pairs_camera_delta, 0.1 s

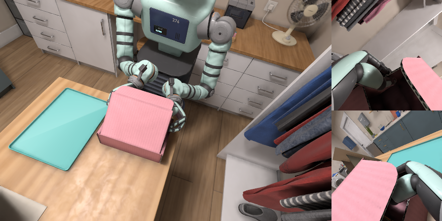R -171 -6 597, 2 88 -47, -100 4 4, 18, tips 12 26 104, 17 57 106, 3 55 106. L 12 55 583, -55 56 -62, -79 -59 18, 0, tips 15 -32 104, 18 -43 106, 5 -46 105. Base. Camera 1439, 14 -58 -80

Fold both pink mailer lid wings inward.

R: position x=+0 y=-16 z=+6 grip=-2 thumb thumb_x=+0 thumb_y=+0 thumb_z=+0 index index_x=+0 index_y=-3 index_z=+0 middle middle_x=+0 middle_y=-1 middle_z=-1 | L: position x=-2 y=+1 z=+1 rotation rx=+0.1 ry=+0.4 rz=+0.5 thumb thumb_x=+1 thumb_y=-16 thumb_z=-6 index index_x=-2 index_y=+10 index_z=-4 middle middle_x=+0 middle_y=+7 middle_z=-3
